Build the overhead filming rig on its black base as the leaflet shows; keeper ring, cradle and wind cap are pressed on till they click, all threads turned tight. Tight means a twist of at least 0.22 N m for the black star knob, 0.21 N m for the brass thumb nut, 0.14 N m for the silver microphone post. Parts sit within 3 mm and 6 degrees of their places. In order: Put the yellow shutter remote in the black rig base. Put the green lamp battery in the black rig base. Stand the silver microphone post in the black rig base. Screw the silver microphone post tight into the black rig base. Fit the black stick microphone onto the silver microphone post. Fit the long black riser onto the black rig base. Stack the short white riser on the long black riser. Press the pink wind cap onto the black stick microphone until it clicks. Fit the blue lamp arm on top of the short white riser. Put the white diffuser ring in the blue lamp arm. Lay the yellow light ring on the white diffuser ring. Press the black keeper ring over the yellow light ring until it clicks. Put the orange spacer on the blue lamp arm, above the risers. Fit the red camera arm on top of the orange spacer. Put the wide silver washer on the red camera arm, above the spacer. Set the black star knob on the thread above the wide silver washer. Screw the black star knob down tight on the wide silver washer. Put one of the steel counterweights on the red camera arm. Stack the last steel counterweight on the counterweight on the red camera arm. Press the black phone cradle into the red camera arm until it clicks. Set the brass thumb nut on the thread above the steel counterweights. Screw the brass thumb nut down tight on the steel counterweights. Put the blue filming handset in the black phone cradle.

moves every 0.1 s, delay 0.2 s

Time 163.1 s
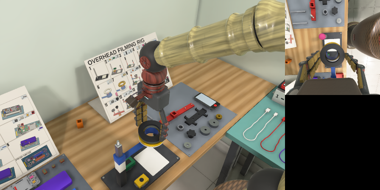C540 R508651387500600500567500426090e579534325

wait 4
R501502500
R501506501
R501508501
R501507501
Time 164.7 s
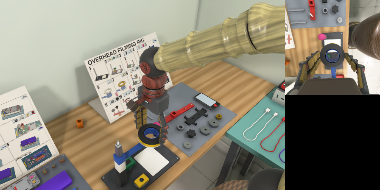C540 R508655387500600500567500426090e577535327

R502502500
R502497500
R502495500500500501500
R502494500
R502495500
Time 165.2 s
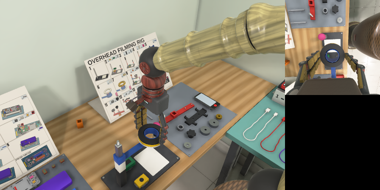C540 R508655387500600500567500426090e577535327

hold
R502497500
hold
hold
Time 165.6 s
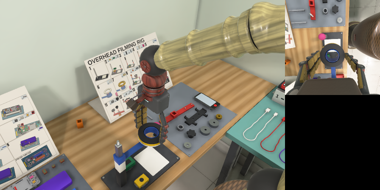C540 R508654387500600500567500426090e578535326

R502499500500500500512
R502501500
hold
hold
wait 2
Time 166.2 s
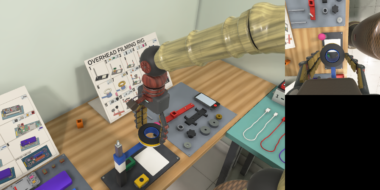C540 R508654387499600500567500426090e578535326

hold
hold
hold
R501494500
R501490500
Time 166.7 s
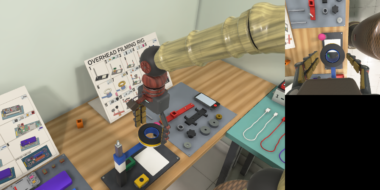C540 R508655387500600500567500426102e578535326

R501488500
R502490500
R502493500
hold
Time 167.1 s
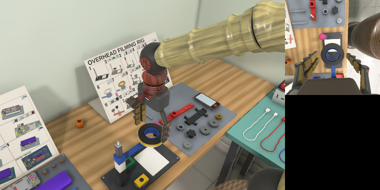C540 R508652387500600500567500426102e579534325

hold
hold
R497491502500500500460
R491483506500500500460
R478482514500502500460
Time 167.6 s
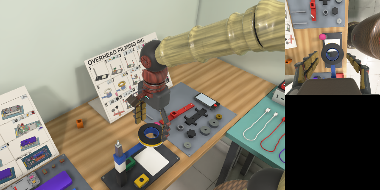C540 R508651387500600500567500426102e579534325

R466489521500503500500
R457497527500505500500
R454503529500507501500
R454508528500509501500
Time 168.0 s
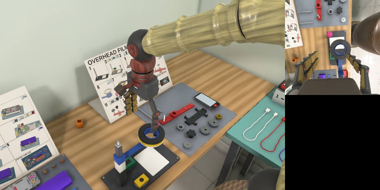C540 R498645393500600500565500424102e574534330

R454510528501509501500
R455512528501509501500
R455513528501508502460
R456514528501509502460
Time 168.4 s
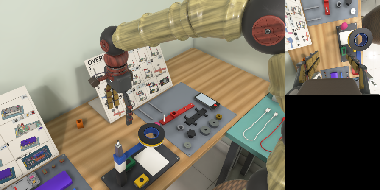C540 R481648403501600499557499418097e557538343

R456516528501509502461
R456517527500509501500
R456519527500509501500
R456520527501509502500
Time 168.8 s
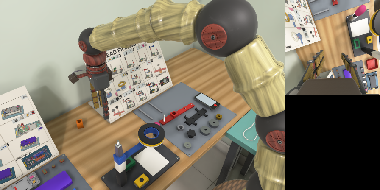C540 R463655415501600500546499411062e540546355

R458523526501508502500
R459525525501507502500
R462529524501506501500
R470532519501504501500
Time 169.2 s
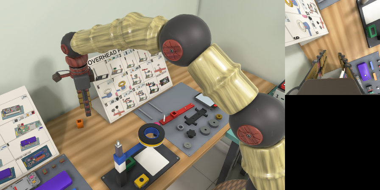C540 R445663425501600499536499407041e525559366

R479532514
R490526507
R497517503
R502507500
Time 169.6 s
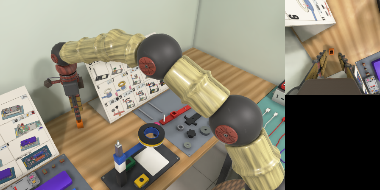C540 R431678434501600499530499405041e513574374

R502501500
hold
hold
hold
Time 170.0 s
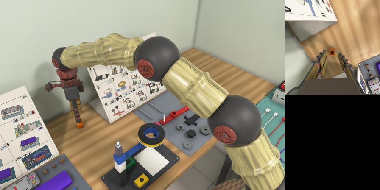C540 R431682434500600500530500405041e511576375

hold
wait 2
R502505500500501500500
R503512500
R503518500500501500500
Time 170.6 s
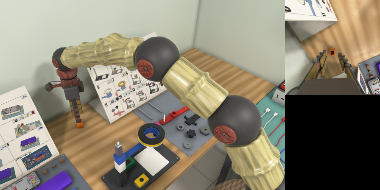C540 R431682434500600500530500405041e511576375

R502517501
R501514500
R501510500
R501505499
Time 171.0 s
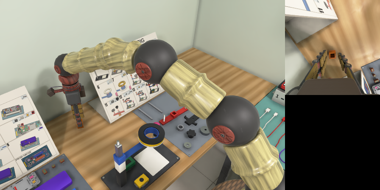C540 R431689434500600500529500404041e510578376

hold
hold
hold
hold
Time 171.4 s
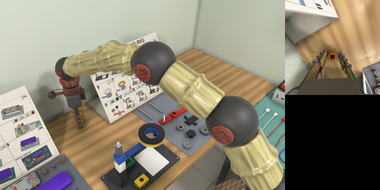C540 R431692434500600500529500404041e510580376

R501498500500500500474
hold
hold
hold
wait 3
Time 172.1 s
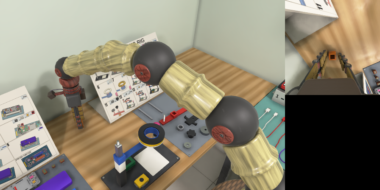C540 R431691434500600500529500404040e509580376

hold
hold
hold
hold
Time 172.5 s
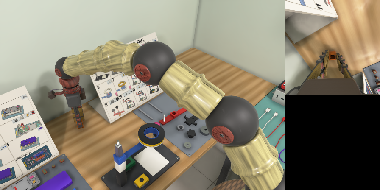C540 R431691434500600500529500404026e509580376

hold
R502489499
R504478498
R508463491500499500500
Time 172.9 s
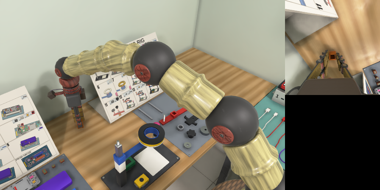C540 R431691434500600500529500404025e509580376

R514456482500498500500
R520453473500496500500
R525454468500494500500
R527456465499492499500
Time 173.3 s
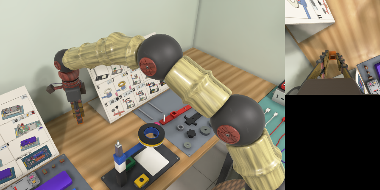C540 R433680431500600500530500405025e514572372

R527458464499492499500
R527460463499492499500
R528460462499491499500
R529460461499491499500
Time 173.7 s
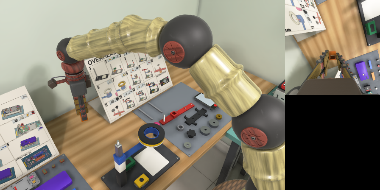C540 R443663418499600501539501408025e526556361

R530462460499491499500
R530463460499491499500
R530464460499491499500
R530464460499491499500
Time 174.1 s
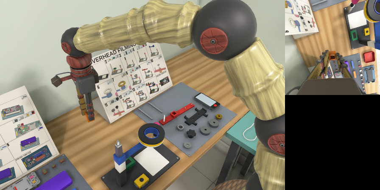C540 R454648402499600501550501413025e540544349

R531465459499492499500
R531467458499492499500
R532469457499492499500
R531473458499494500500
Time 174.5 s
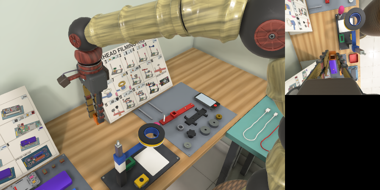C540 R464636388499600501559501419025e556537337

R530478460499495500500
R525491468
R517504477
R509514488
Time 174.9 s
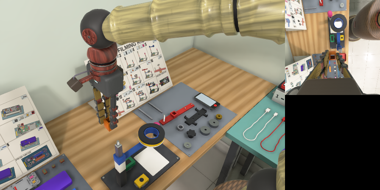C540 R476625372499600501566501425025e573533327

R503516495499500499500
R502510499
R502503500
hold
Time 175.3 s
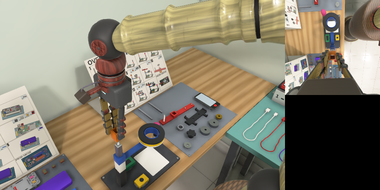C540 R482628363500600500567500426025e576533325

hold
hold
hold
hold
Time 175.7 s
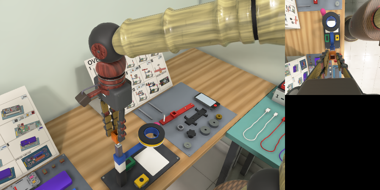C540 R482629363500600500567500426025e576533325

hold
R501504500
R501511500
R501515500
R501515500
R502515500
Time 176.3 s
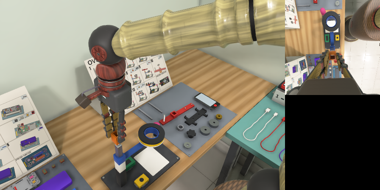C540 R482631363500600500567500426025e575533325

R502517500
R501525500
R501526500
R501521500
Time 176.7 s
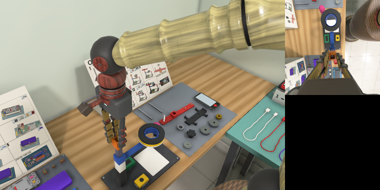C540 R482636364500600500567500426025e574534326

R501513500
R501506500
hold
hold
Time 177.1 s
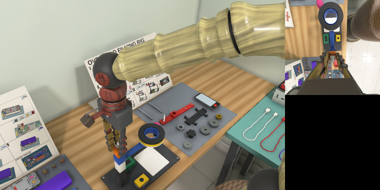C540 R482646364500600500567500426025e571535327

R501498500
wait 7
R502498500500500500512
hold
hold
hold
hold
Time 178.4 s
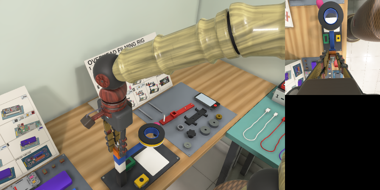C540 R482647364500600500567500426025e571535327

R501499500
hold
hold
hold
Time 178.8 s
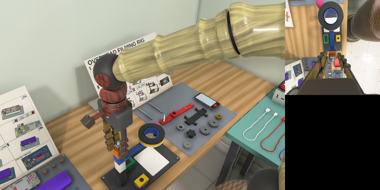C540 R482647364500600500567500426037e571535327

hold
R501489500500500500506
R502479501
R505469506500500501500
R511469514
R519476527
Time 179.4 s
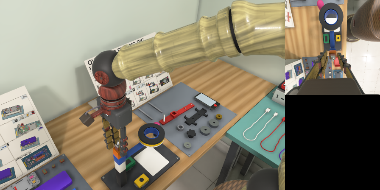C540 R482644364500600500567500426037e572534327

R526488539500501499500
R530500546
R532508547
R532513546501501500500
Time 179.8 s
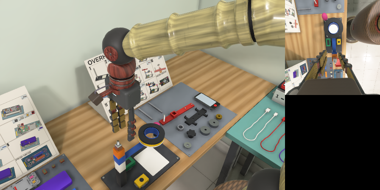C540 R488635373499600499567500426043e577533326

R532515546501502500500
R531517546
R531519546501502499500
R530521545
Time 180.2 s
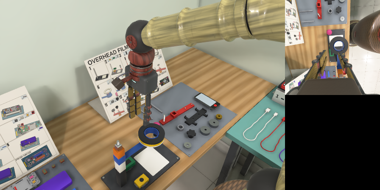C540 R500639392499600499566500425043e576534328

R530522545502502499500
R530523544
R530524544501501499500
R530526543501501500500
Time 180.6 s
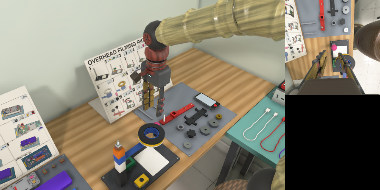C540 R512648410499600499564499423043e572535335

R529527543501502500500
R528528542
R527529541502501499500
R526533539501501499500
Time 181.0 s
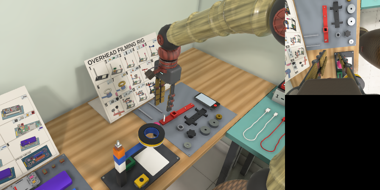C540 R523658427499600499562499422043e569538347

R525535536
R520537530
R515536521
R508529511
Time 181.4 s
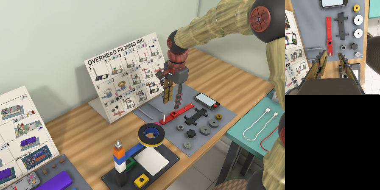C540 R534671443499600498561499421043e567544362

R503521503
R500510499502501500500
hold
R500499498501500500500
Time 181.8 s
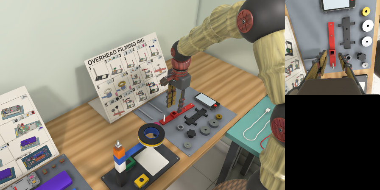C540 R538683449500600499561499421043e565549371

hold
hold
hold
hold
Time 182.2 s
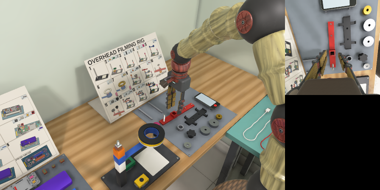C540 R538684449500600500561500421043e565549371

R500498499
R499498499
R499498498
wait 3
R501509500
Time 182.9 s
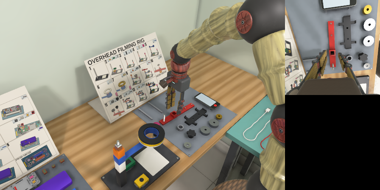C540 R537684449500600500561500421043e565549371

R501518500
R501522499
R500516499
R500508499
hold
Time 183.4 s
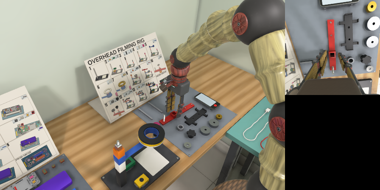C540 R537689449500600500561500421043e564552374

R500499499
hold
hold
R500498499500500500475
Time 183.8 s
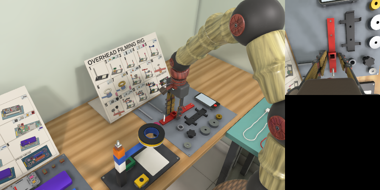C540 R537693449500600500561500421043e564553375

hold
hold
hold
hold
hold
